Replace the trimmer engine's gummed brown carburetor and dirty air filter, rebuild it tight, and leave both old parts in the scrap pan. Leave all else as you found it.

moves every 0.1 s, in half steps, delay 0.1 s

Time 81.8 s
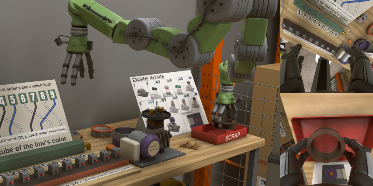C513 R606646773500600500427500431088t518446648i518550647m482549647r482448646e603567698 L450578654500600500531500595126t518574647i518426647m482426647r482574647e507532604

R501528498t500505500i500488500m500487500r500515500
R501512498t500502500i500496500m500496500r500505500
Rt500499500i500501500m500501500r500499500
Rt500499500r500499500
Rt500498500i500502500m500502500r500499500
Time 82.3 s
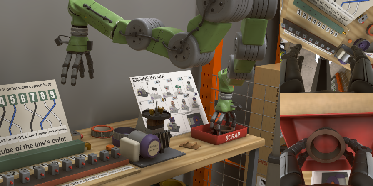C513 R606653774500600500427500431091t518445647i518551647m482551647r482446646e603568699 L450578654500600500531500595126t518574647i518426647m482426647r482574647e507532604

Rt500498500i500502500m500502500r500498500
Rt500495500i500507500m500508500r500495500
R501498496t500496500
Rt500498500
Rt500500499
hold
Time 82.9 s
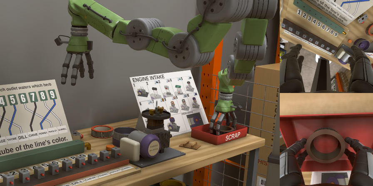C513 R606653773500600500427500431103t518440647i518558647m482559647r482441646e603568699 L450578654500600500531500595126t518574647i518426647m482426647r482574647e507532604

hold
hold
R501474498
R499446496
R494416492500498500500
R485402482500494500500t500504500i500499499m500498499r500504500
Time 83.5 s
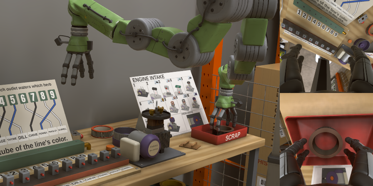C513 R606647773500600500427500431103t518440646i518559647m482559647r482441646e603568698 L450578655500600500531500595126t518574647i518426647m482426647r482574647e507532604

R469402468500490500500t500510500i500493499m500492499r500509500
R454412452498486499500t500513500i500489500m500488500r500513500
R441426441498482499500i500488500m500487500r500513500
R434436436498480499500t500505500i500487500m500487500r500513500
R429446430497478501500t500503500i500488500m500488500r500513500
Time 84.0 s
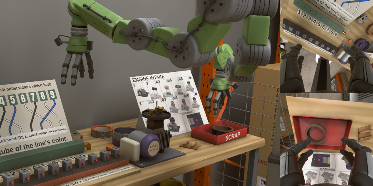C513 R596625763500600501435501424078t518453646i518547647m482546646r482454646e599568686 L450578654500600500531500595126t518574647i518426647m482426647r482574647e507532604

R428452428497478501500t500504500i500488500m500488500r500512500
R427458425497478501500t500507500i500488500m500488500r500512500
R425460424497480501500t500508500i500488500m500488500r500512500
R423464424497480501500t500512500i500488500m500488500r500512500
R423468424498478499500t500512500i500490500m500494500r500504500
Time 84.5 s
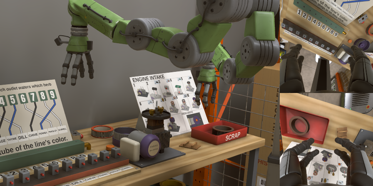C513 R577613745500600501450501413052t518462646i518529647m482528646r482472646e595567672 L450578654500600500531500595126t518574647i518426647m482426647r482574647e507532604

R421470423498478499500t500512500i500495500m500495500r500504500
R421472423497478501500t500511500i500496500m500496500r500503500
R422474421497478501500t500502500i500494499m500493499r500507499
R422476421497478501500t500501500i500498500m500499500r500501500
R420478420497480501500t500501500i500499500m500499500r500501500
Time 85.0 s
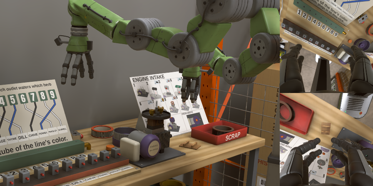C513 R555606724500600501470501405028t518475647i518519646m482519646r482481646e594565660 L450578654500600500531500595126t518574647i518426647m482426647r482574647e507532604

R420480420497480501500t500507498i500494498m500494498r500506498e492484487
R420482420497480501500t500502500i500501500m500501500r500500501
R423482424499482502500t500501500i500498500m500498500r500502500
R436488435499486502500i500504501m500504501r500497501
R452490451499490502500
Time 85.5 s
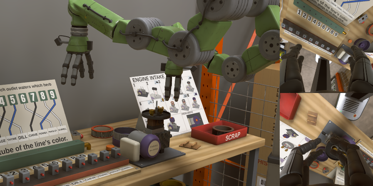C513 R537602707500600501484501401023t518479646i518518646m482518646r482482646e592562657 L450578654500600500531500595126t518574647i518426647m482426647r482574647e507531604

R474494472
R490496486
Rr500499500e498478499
Re500478500
R501498498
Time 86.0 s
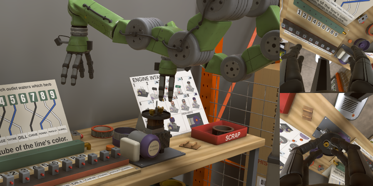C513 R532601702500600500487500401025t518479646i518520646m482520646r482480646e591562656 L450578654500600500531500595126t518574647i518426647m482426647r482574647e507531604

R501498498500500500500
hold
hold
R501524498e503502499
R500550500e503514497
R501558498
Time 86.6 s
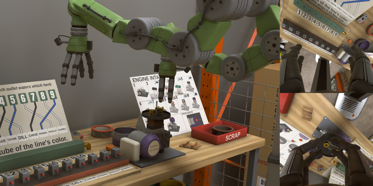C513 R532604702500600500487500401025t518479646i518520646m482520646r482480646e591562656 L450577654500600500531500595126t518574647i518426647m482426647r482574647e507531604

R501548498
R501524498
hold
R503502497
Rt500502500i500498500m500499501r500502500
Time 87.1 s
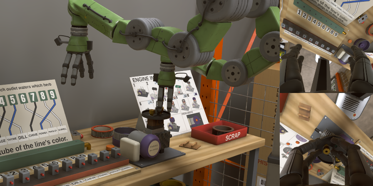C513 R532612702500600500487500401025t518479646i518520646m482520646r482480646e592566656 L450578654500600500531500595126t518574647i518426647m482426647r482574647e507532604

Rt500504500i500496500m500497501r500504500
Ri500496500r500504500
Rt500504500i500496500m500496500r500504500
Rt500504500i500496500m500496500r500499500
Ri500496500m500501500r500499500
Rt500501500i500497499m500496499r500505499
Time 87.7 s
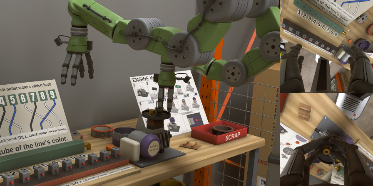C513 R532612702500600500487500401015t518485646i518515646m482517646r482483647e592566656 L450578654500600500531500595126t518574647i518426647m482426647r482574647e507532604

Rt500506497i500488495m500487495r500515495
Rt500514493i500479489m500477489r500525489
Rt500517491i500475486m500471485r500530484
Rt500512494i500483490
Rt500506497i500492496m500480491r500521490
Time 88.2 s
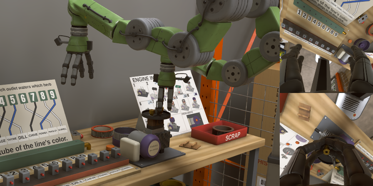C513 R532612702500600500487500401000t518492643i518503642m482515645r482485646e592566655 L450578654500600500531500595126t518574647i518426647m482426647r482574647e507532604

Rt500498500i500502501m500489496r500511496
Rt500493502i500510503m500497499r500503499
Rt500493502i500509503r500504499
Rt500499501i500502501m500492497r500509497
Rt500510496i500487494m500480492r500521491
Rt500518492i500476487m500470485r500530485
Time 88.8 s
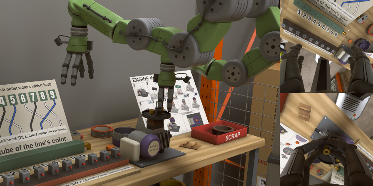C513 R532612702500600500487500401009t518486645i518511644m482516646r482483646e592566655 L450578654500600500531500595126t518574647i518426647m482426647r482574647e507532604

Rt500514493i500480489m500471485r500530485
Rt500508496i500488494m500475488r500526488
Rt500501499i500498499m500485494r500516493
Rt500494502i500508503m500495498r500506498
Rt500492502i500510504m500497499r500504499
Rt500494502r500504499
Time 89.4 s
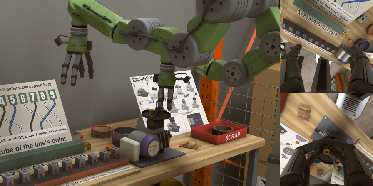C513 R532612702500600500487500401002t518489644i518506643m482516646r482484646e592566655 L450578654500600500531500595126t518574647i518426647m482426647r482574647e507532604

Rt500504498i500494497m500486494r500515494
Rt500515494i500480490m500475489r500526488
Rt500517492i500477487m500471485r500530484
Ri500484492r500529485
Rt500504498i500494497m500480491r500521490
Rt500497501i500503502m500489497r500511496
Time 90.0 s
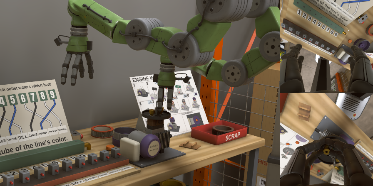C513 R532612702500600500487500401000t518492643i518503641m482515645r482485646e592566655 L450578654500600500531500595126t518574647i518426647m482426647r482574647e507532604

Rt500492503i500511504m500497500r500503499
Rr500504499
Rt500499501i500503501m500491497r500509497
Rt500510496i500486494m500480491r500521491
Rt500518491i500475486m500470484r500530484
Rt500515493i500479489m500471485
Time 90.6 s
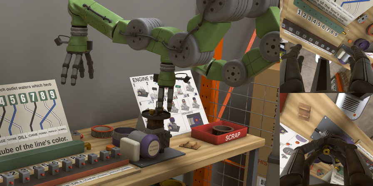C513 R532612702500600500487500401004t518489644i518508643m482515646r482484646e592566655 L450578654500600500531500595126t518574647i518426647m482426647r482574647e507532604

Rt500508496i500489494m500475488r500526487
Rt500501500i500499500m500485494r500516494
Rt500494502i500508503m500495498r500506498
Rt500492502i500511504m500497499r500504499
Ri500509503
Rt500504498i500494497m500486494r500515494
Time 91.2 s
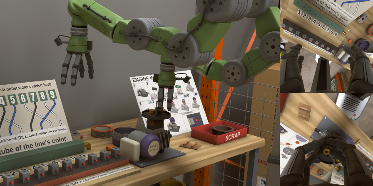C513 R532612702500600500487500401006t518487644i518509643m482516646r482484646e592566655 L450578654500600500531500595126t518574647i518426647m482426647r482574647e507532604

Rt500515494i500480490m500475488r500526488
Rt500517492i500476487m500471485r500530484
Rt500511495i500484492r500529485
Rt500504498i500494497m500480491r500521490
Rt500497501i500503502m500489496r500511496
Rt500492503i500511504m500497499r500503499
